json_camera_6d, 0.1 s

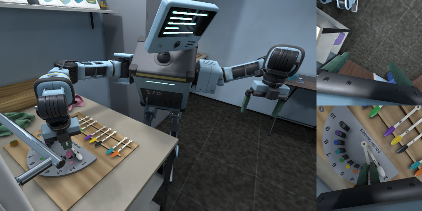R -357 157 625, -17 75 64, 86 -20 46, 7. L 409 25 647, -7 86 50, 98 15 -12, 110. Base. Camera 548, 7 -86 -50
{"right": {"position": [-0.357, 0.157, 0.625], "rotation": [-0.476, -0.633, 0.611, 0.864, -0.204, 0.461], "gripper": 0.007}, "left": {"position": [0.409, 0.025, 0.647], "rotation": [0.174, -0.483, 0.858, 0.982, 0.146, -0.117], "gripper": 0.110}, "base": [0.000, 0.000, 0.000]}

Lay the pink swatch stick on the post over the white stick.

{"right": {"position": [-0.357, 0.159, 0.627], "rotation": [-0.475, -0.633, 0.612, 0.864, -0.204, 0.460], "gripper": 0.000}, "left": {"position": [0.409, 0.025, 0.647], "rotation": [0.174, -0.484, 0.858, 0.982, 0.146, -0.117], "gripper": 0.110}, "base": [0.000, 0.000, 0.000]}
